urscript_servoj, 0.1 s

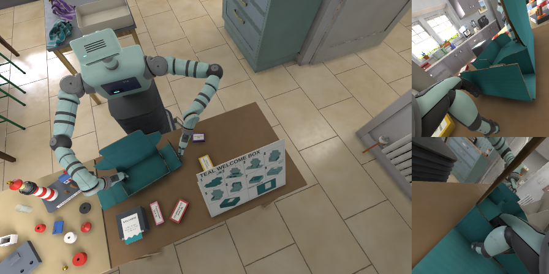R joints 82 41 -55 59 142 -101 -42, 595 -119 794, -10 0 -99, -24 97 3, 0, tips 13 32 104, 18 43 103, 4 42 104. L joints 62 84 -55 118 82 -42 48, 534 219 821, 1 -25 -97, -91 40 -11, 62, tips 12 -1 104, 16 -75 105, 4 -77 105. Torso joints 135. Base. Camera 1029 250 1878, -44 10 -89, 29 96 -4
servoj([1.4258, 0.7173, -0.9520, 1.0285, 2.4799, -1.7546, -0.7253]) # right
rq_move(255) # right
set_thumb([0.013, 0.032, 0.104]) # right
set_index([0.018, 0.043, 0.103]) # right
set_middle([0.004, 0.042, 0.104]) # right
servoj([1.0863, 1.4613, -0.9571, 2.0589, 1.4234, -0.7390, 0.8448]) # left
rq_move(58) # left
set_thumb([0.012, -0.001, 0.104]) # left
set_index([0.016, -0.075, 0.105]) # left
set_middle([0.004, -0.077, 0.105]) # left
set_torso([0.135])
set_base([0.000, 0.000, 0.0000])

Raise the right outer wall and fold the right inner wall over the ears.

servoj([1.4092, 0.7009, -0.9543, 1.0012, 2.4701, -1.7501, -0.7507]) # right
set_thumb([0.014, 0.043, 0.100]) # right
set_index([0.017, 0.039, 0.102]) # right
set_middle([0.004, 0.038, 0.103]) # right
servoj([1.0833, 1.4658, -0.9347, 2.0406, 1.4881, -0.6066, 0.4824]) # left
rq_move(53) # left
set_index([0.019, -0.078, 0.106]) # left
set_torso([0.133])
set_base([0.000, 0.000, -0.0002])
